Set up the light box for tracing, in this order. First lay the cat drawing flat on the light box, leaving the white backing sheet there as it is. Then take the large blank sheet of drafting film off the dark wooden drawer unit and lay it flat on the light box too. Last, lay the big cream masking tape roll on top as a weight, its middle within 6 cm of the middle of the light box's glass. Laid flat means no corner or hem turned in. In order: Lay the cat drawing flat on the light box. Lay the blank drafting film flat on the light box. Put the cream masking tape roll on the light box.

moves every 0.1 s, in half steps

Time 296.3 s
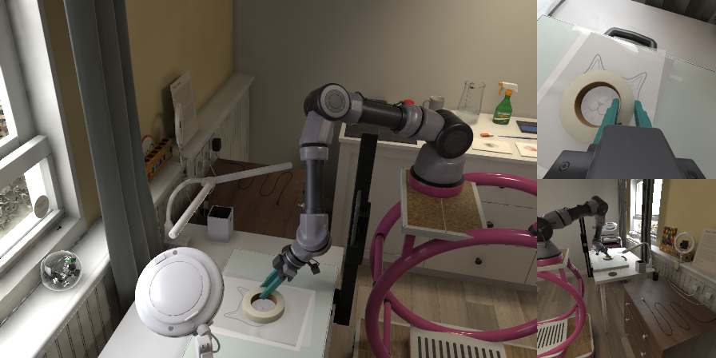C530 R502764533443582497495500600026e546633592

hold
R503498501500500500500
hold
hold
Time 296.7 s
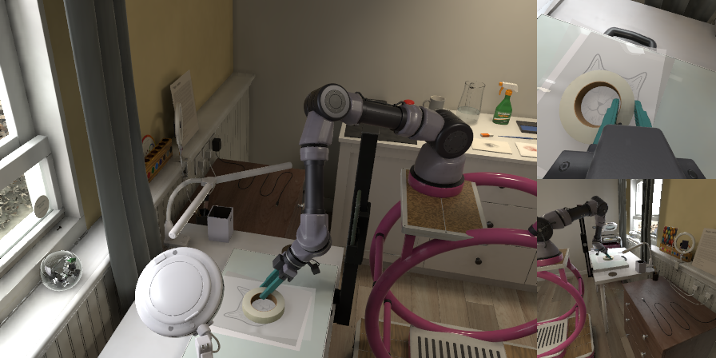C530 R502764533443582497495500600026e546633591

R502496499
hold
hold
R503486501
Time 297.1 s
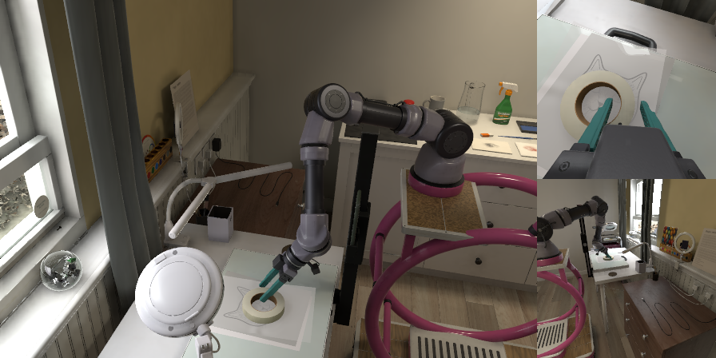C530 R502764533443582497495500600050e546633591

R503466501
R499446503
R498434508500500500503
R494426520500500500514
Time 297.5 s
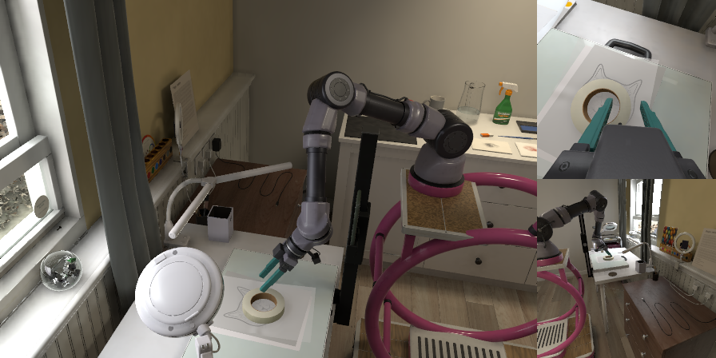C530 R501753534443582497495500600050e548625594

R489422535
R486422545500500500519
R485424547
R488434541500500500505
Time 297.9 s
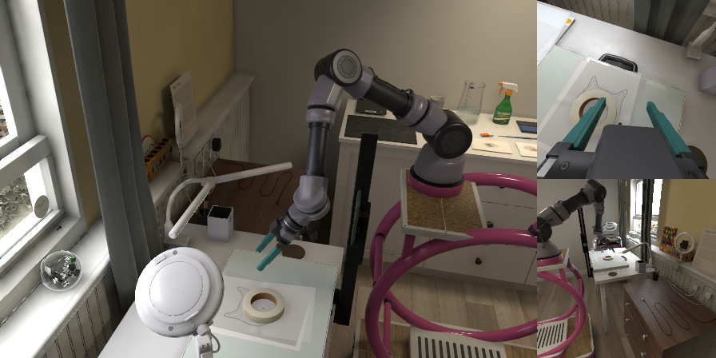C530 R498737544443582497495500600080e553611603

R490448533
R496466519
R499482510
hold
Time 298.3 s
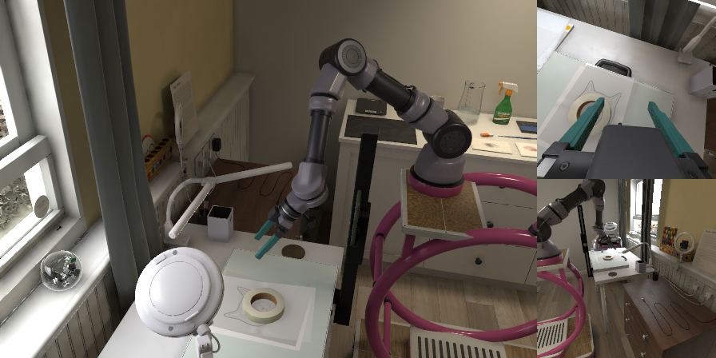C530 R497731547443582497495500600080e557605608

R500498500
hold
hold
hold
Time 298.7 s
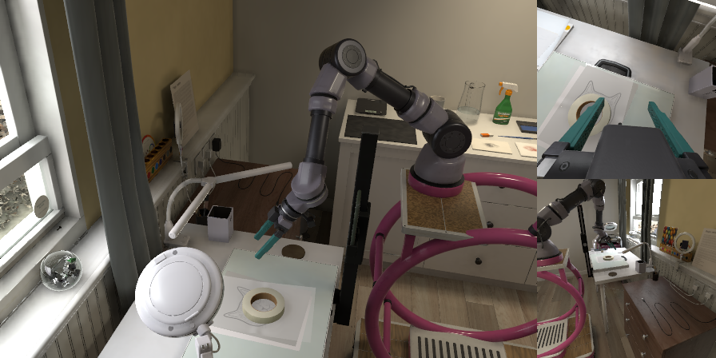C530 R497731547443582497495500600080e557605608

hold
hold
hold
hold
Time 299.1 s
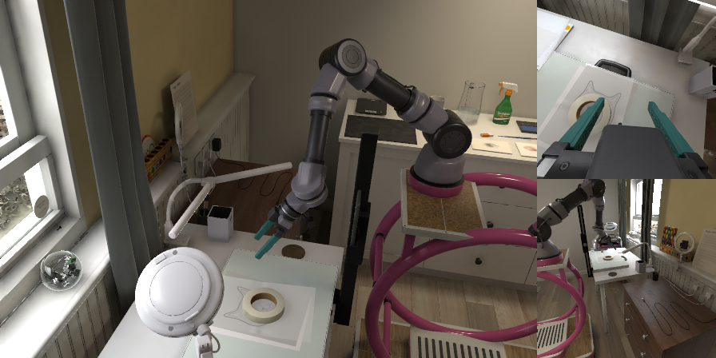C530 R497731547443582497495500600080e557605608

hold
hold
hold
hold
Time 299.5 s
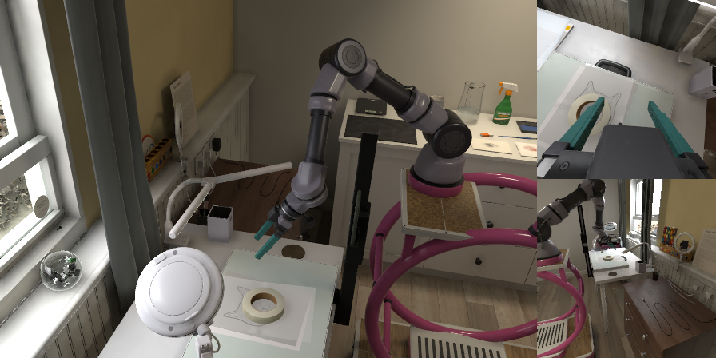C530 R497731547443582497495500600080e557605608

done
